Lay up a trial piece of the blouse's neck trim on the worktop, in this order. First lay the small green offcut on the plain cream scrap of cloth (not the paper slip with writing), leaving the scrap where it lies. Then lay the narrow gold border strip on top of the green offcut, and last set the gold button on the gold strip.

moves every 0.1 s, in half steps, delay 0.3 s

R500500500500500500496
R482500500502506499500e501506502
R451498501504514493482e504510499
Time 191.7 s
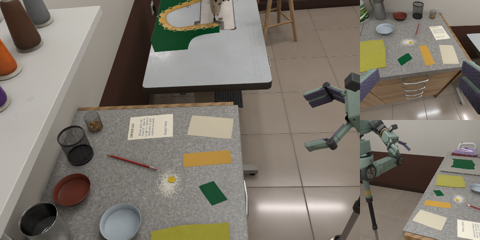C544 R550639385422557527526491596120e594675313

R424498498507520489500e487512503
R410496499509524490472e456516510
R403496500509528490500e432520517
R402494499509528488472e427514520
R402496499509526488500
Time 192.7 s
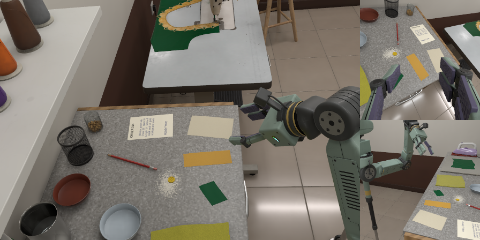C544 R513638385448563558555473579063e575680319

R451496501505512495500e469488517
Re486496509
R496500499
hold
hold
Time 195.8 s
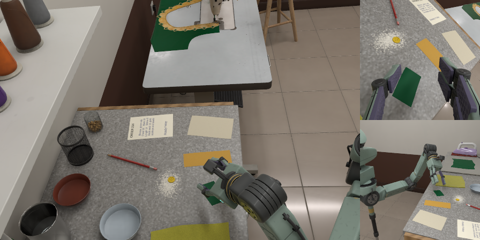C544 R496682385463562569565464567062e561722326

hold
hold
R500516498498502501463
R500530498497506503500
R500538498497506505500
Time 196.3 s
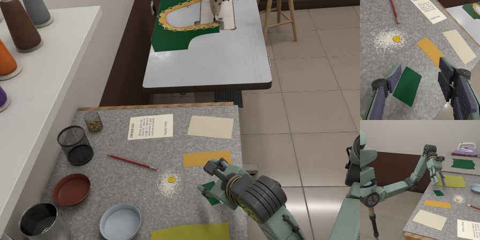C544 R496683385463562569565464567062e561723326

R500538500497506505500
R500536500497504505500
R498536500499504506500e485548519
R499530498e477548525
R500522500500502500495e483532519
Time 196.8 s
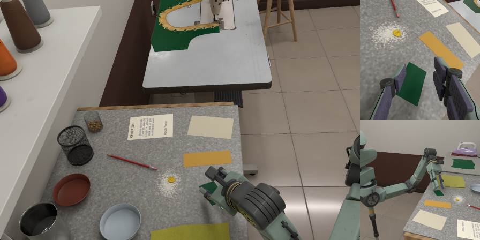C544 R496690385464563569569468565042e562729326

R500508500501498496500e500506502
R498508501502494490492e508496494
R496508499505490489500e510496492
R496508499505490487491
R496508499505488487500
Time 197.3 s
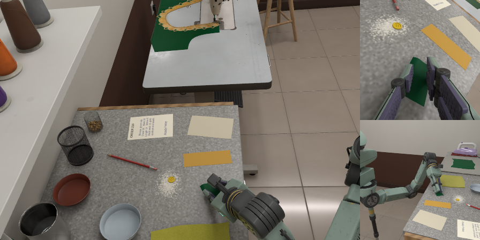C544 R496696385463562570570469564021e559738330

R496508499505488487500
R496508499502490490497
R496508501502494492500
R498506501
R498506501499498498495
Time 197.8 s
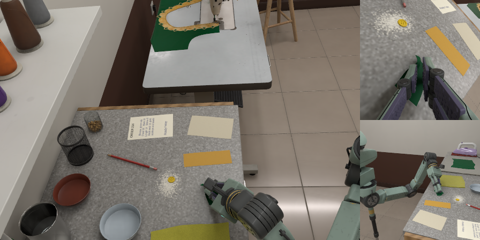C544 R495696385463562570560459568009e561737329

hold
R498502501498500500500
R498490501
R500476502500502502500
R500462500499502504500
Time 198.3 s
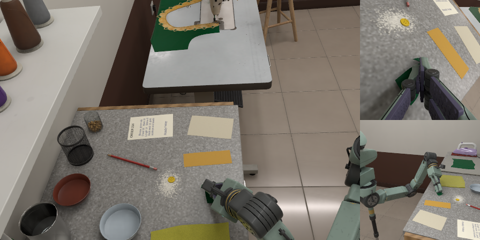C544 R495696385463562569556456570000e561736328

R500462500497502503500
R500476500
R500490500
hold
hold
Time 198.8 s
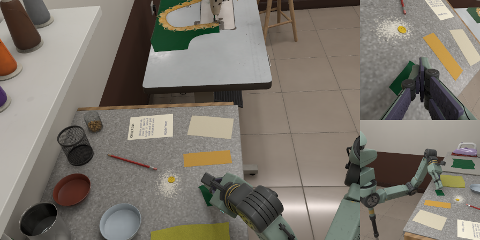C544 R495689385463562569558457569000e559730329

R499514498499502504516
R497528493499502506500e514524495
R498536491498502508500
R498532491498502508500
R499526496
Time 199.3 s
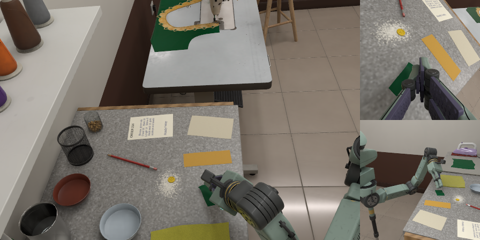C544 R495689385463562569559459569000e558730329

R500518498500498502500
R500508500498484500500
R500506498498470500500
R502506499500462498500
R502504499500462498500
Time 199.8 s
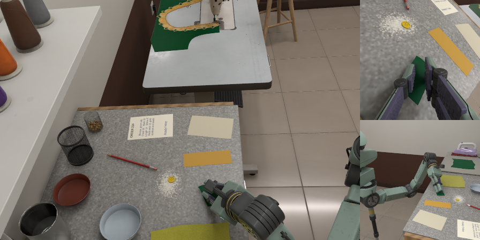C544 R494696383460561569562462569016e561737328

R500500502499476498500
R500494502498492500505
R500488500499510504500e500490498
R502484499498522508510
R502484499496526509500
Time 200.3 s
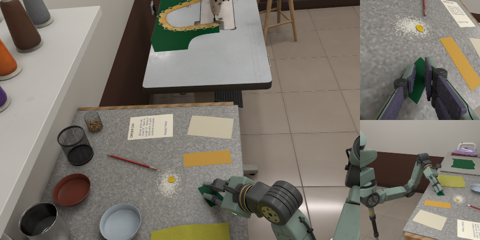C544 R495696383443561555541463583016e565738326

R500486502496524509500
R500490502498516508500
hold
hold
R500508500500508500500
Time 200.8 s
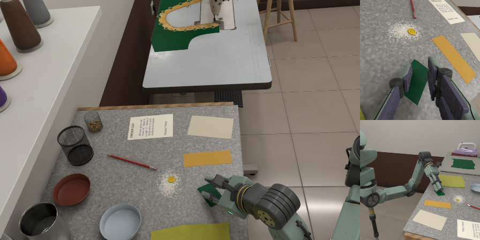C544 R495692383449559562556468577026e564736327

R500516500500514500500
R498518500500518500500
R500516500498518500500
R500516500498512500500
R500514500500504500495
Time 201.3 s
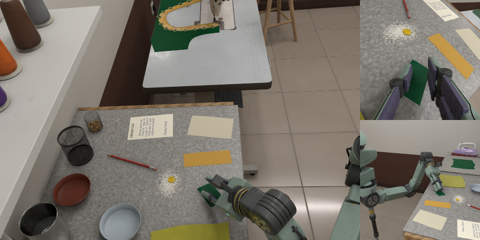C544 R495693383453559566562469572026e563738328

R500512500503498497500
R498510500504494491492
R498510501505490487500
R496510499505488487491
R496510499506490485500
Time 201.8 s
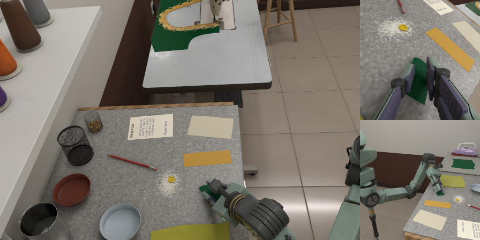C544 R495696383458558570568469566021e562740329

R494510499506490485493
R494510501505492489500
R494510501501494494500e507502496
hold
R496508501499496498500
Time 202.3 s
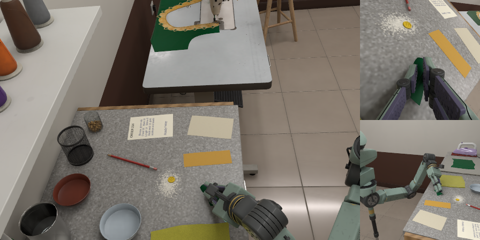C544 R495696383459558571558457569008e562740329

R496506501
R496502501
R496490501498500501495
R498476500
R500462500497502503500
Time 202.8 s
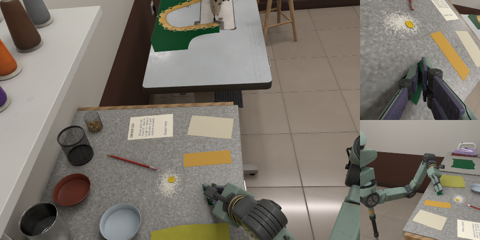C544 R495696383459558570554454570005e563739328

R502460500
R500474502
R500490500500500502500
hold
R500500500
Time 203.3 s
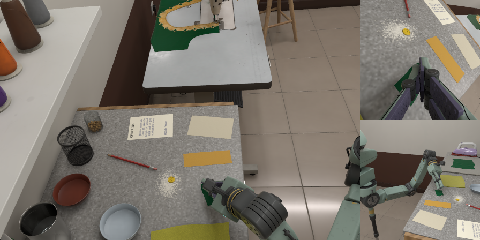C544 R494689383459559570556456570000e560733328

R500500500
R500498500494492492500
R500496500486484482510e510444484
R501498502483480477508e522424476
R501500502483478475511e528418476
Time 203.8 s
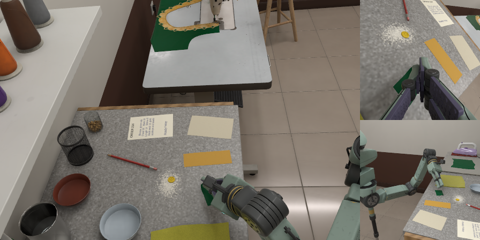C544 R494688383459559570556456570000e560732328

R501502502483478477500e529418482
R501504502481480477510e525414490
R501504502481480477500e524412495
R500506502483480477508e522416501
R500506502483478477500e521414507
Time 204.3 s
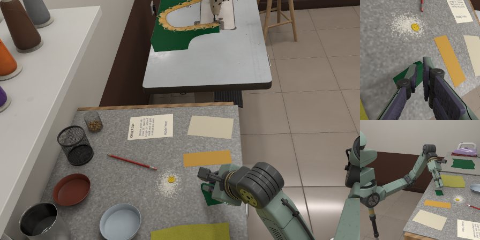C544 R494688384461575553535459584011e565714323

R501506502483478477508e517416514
R501504502483480477500
R502504500483480477507
R502506500483480477500e485448529
R501506502481478477503
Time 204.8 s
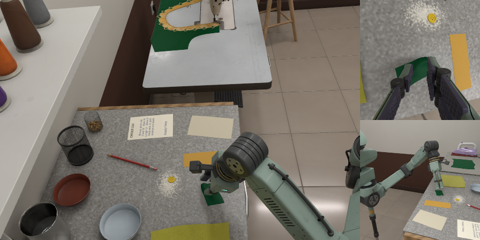C544 R495689384470590532510469595026e570691324

R501506502481478477500
R501508502483480477500
R502506500483480477500
R502504500483476477500
R502502500489446485500e497462528
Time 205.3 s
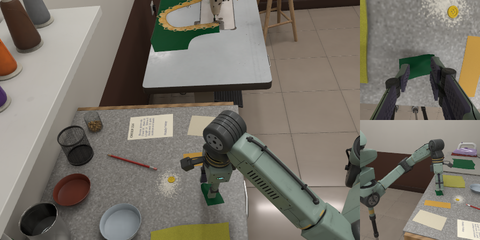C544 R495691385486598513486486598034e566678332

R500502500495410495500
R500500498500392500500e525464508
R500500500500388500500e514482503
R500500500500388500500e504496501
R500500500500390500500e502500500
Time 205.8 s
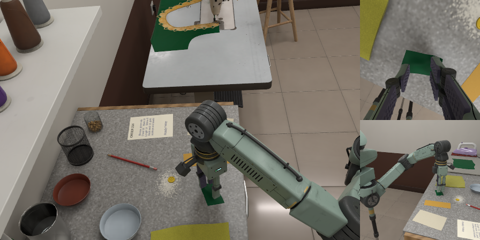C544 R495692385500600500446500584034e564669340

R500500500500386500500e500502498
R500500500500394500500
R500500500500428500500
hold
hold
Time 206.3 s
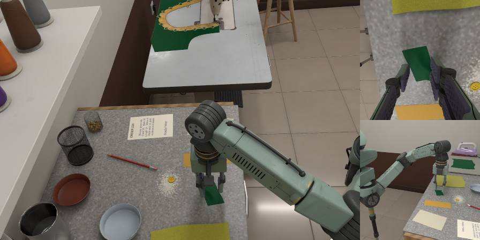C544 R495692385500600500400500507034e566667340

R498502500500500500500
hold
R500502500500500500488
R502510500500502500500
R501520502500504500500
R501522502
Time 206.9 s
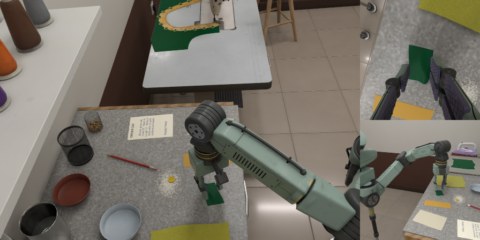C544 R495692385500600500406500465034e566665341

R500520500500502500500
R500516500
R500514500
hold
R500508500500500500494
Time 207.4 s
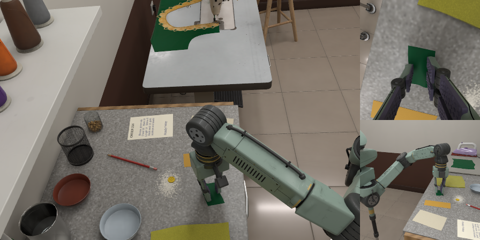C544 R496696385500600500405500467022e566668339

R500510500
hold
hold
hold
hold
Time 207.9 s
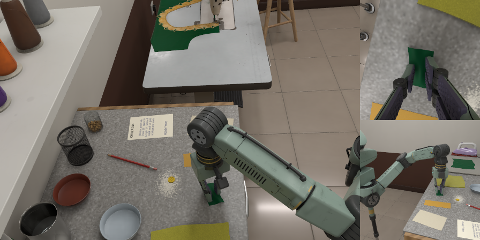C544 R496697385500600500405500468018e567668338

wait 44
R498508500500500500496
hold
hold
hold
hold
hold
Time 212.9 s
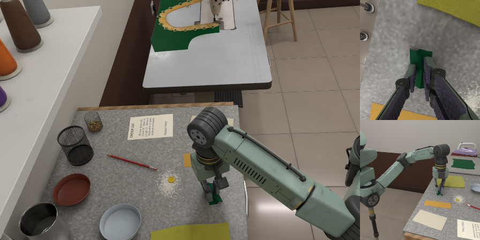C544 R496697385499600500405499468012e566668338

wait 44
R500508498500500498497
R500510498500500498497
hold
hold
R498510500500500500497
hold
hold
hold
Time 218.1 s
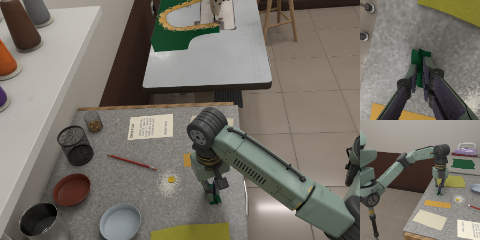C544 R496697385500600500405500468009e566668338

R500508500500500500495
hold
hold
hold
hold
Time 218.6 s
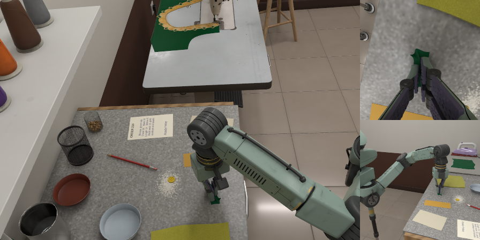C544 R496697385499600500405500468002e567669338

R498506500
R498500500
R500486500
R500472500
R500460500e500480516
R500466500
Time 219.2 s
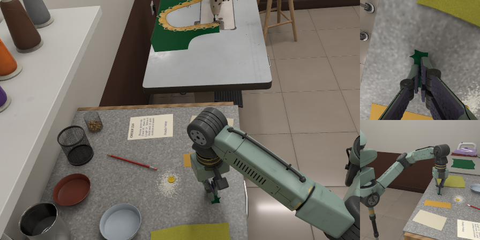C544 R496697385500600500405500468002e566669338

hold
hold
hold
hold
R500500500500544500500
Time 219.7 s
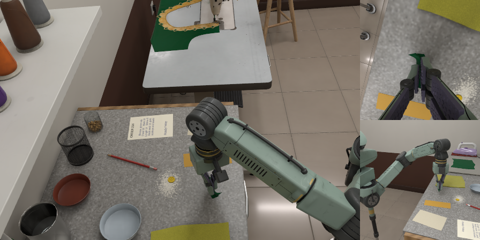C544 R496690385499600500405500468002e566665341

R500500500500590500500e477530492
R500500500500610498500e477528494
R501498504498608500500e484514500
R500496525498584500500e485502511
R502492550500556500500e482492523
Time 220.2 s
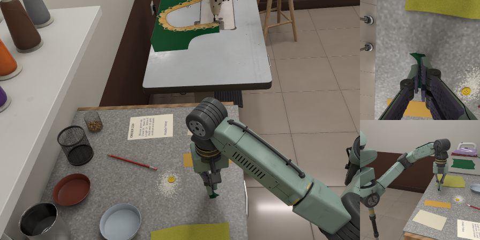C544 R495690385500600501400500498002e564669340

R504488563500542500500e477490527
R504490563500538500500e475490529
R503492564500538500500e475492529
R501494564502538500500e475494529
R503494564502540500500e474496531
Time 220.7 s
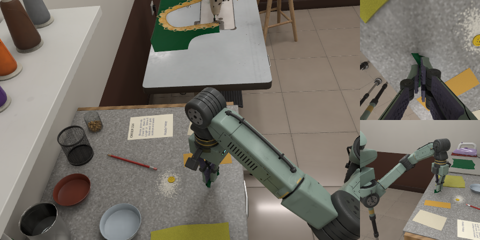C544 R496688393500600500422500562002e559669344

R504496563500538500500e474498533
R502498562500538500500e474498533
R502498562502538500500e473498535
R503500564502538500500e473500535
R504502563500538500500e473502537
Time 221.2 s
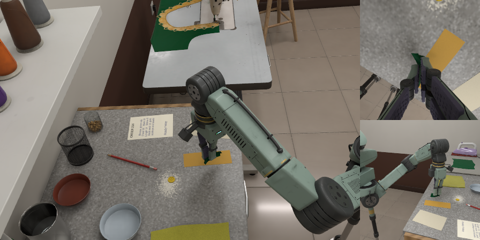C544 R497687410500600500448500586002e552668352

R502502562500538500500e472502539
R502504562500538500500e472504539
R504508563502538500500e472506539
R504510563502538500500e474508539
R502514560500538500500e474512539
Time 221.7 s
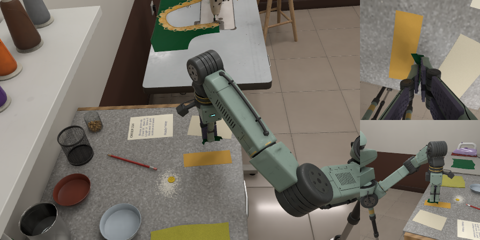C544 R498687427500600500481500598002e545668362

R503520558500536500500e475514537
R501526546500526500500e480516524
R502530533502514500500e487514513
R502526519
R502522511
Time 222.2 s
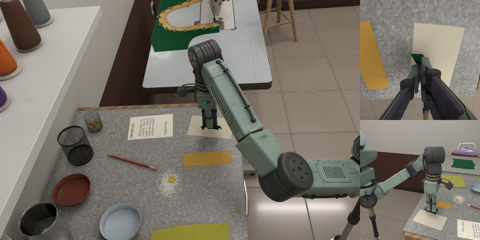C544 R499690443500600500515500599002e538670373

R501518506500500500500
R501514504500500500510
R500506502500500500507
R500502500
hold
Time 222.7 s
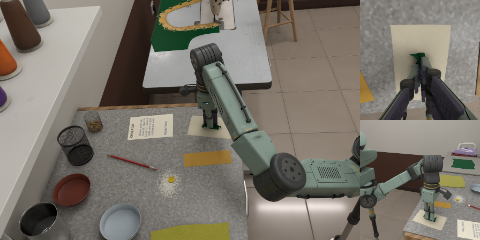C544 R499696448500600500522500598002e536673374

R500502500500500500507
hold
R500500500500500500513
hold
hold
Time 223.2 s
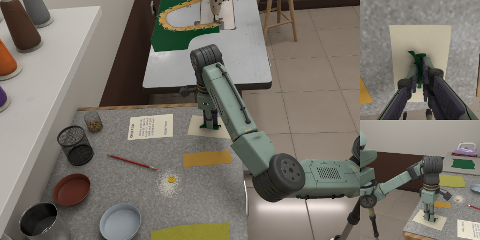C544 R499697449500600500522500598008e535673374

hold
R500502500500500500505
R500498500
R500494500500500500509
R500484500
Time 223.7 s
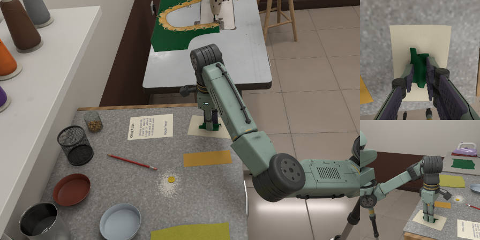C544 R499697449500600500522500598020e535673374

R500476500
R500482500
hold
hold
R496488489503492513504
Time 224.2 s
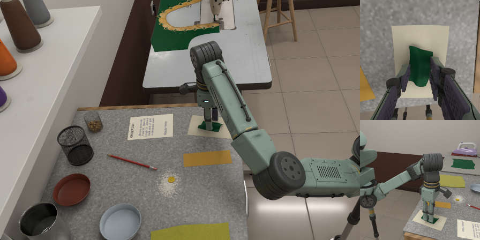C544 R499694448500600500522500598033e536672375

R491476477507486524509e529480457
R489472467509482531500e538478445
R488480464509482531508e536488443
R486484462507482530500e536496443
R487486460509482531506e536498443
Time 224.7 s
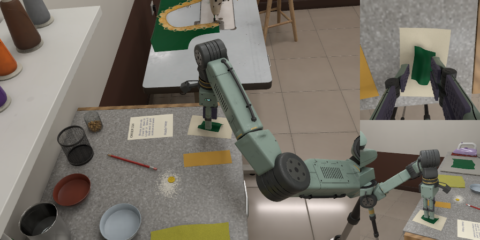C544 R498691446491600502517499599038e538670371

R487488460509482531500
R485490457510482529506e527516449
R485492457508480529500e524520452
R484494457507480530506e528516451
R485494459509482531500e534512453
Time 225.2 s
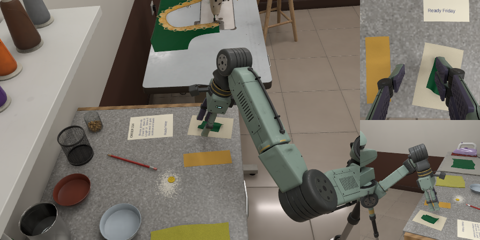C544 R495686436463593507501493600051e548669356

R485496457509482531503e533518455
R487498458507482530500e520532460
R487498458507482530500e508542465
R486498456509480531500e515538464
R487500460508482529500
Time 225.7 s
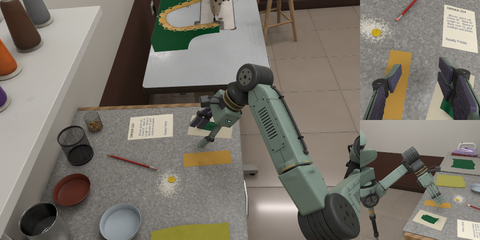C544 R491684425438578505487483598062e556673344

R491500475504490517500
hold
hold
R502500500500498500500
hold
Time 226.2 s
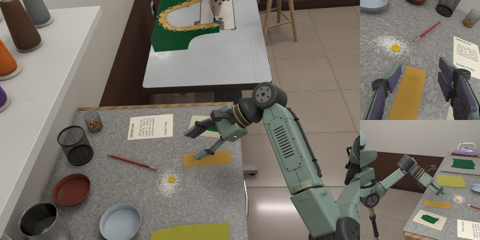C544 R488684415420561499478472594062e560681335

R500502500
R500504500500502500467
R500514500
R500526500
R500532502
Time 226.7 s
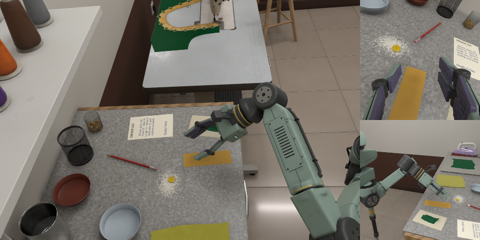C544 R488684415420560499477472593062e560681335

R501534502
R502534500
R502534500
R502526500
R500520500500500500496
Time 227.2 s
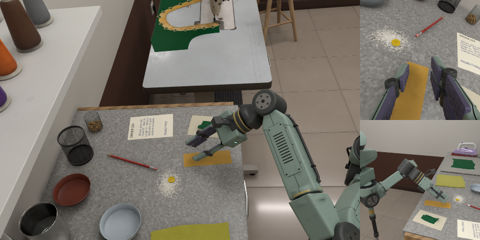C544 R488690416420560499478472594032e559685334

R500512500502498500500
R498510500506496499492
R498510500511494498500
R499510498511492496491
R499510498511492496500e500502498
